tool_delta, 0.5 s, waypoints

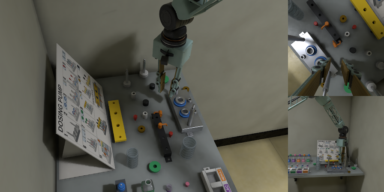R 123 789 787, 0 100 0, -84 1 54, 37. Base. Camera 885, 3 73 68, 100 -4 0

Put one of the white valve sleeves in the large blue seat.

R547634526499500500497 B500500500
